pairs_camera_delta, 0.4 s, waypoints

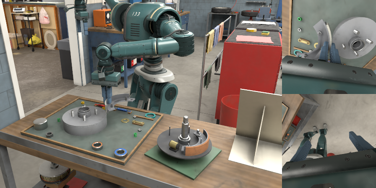R -357 -382 1572, 0 92 39, -51 -33 79, 110. L -140 26 1073, 0 92 39, -96 -10 25, 8. Base. Camera 1444, 0 -92 -39

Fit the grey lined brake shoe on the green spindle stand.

R: position x=+0 y=+0 z=+0 | L: position x=+131 y=+28 z=-78 rotation rx=-0.1 ry=+4.2 rz=+1.8 grip=-7
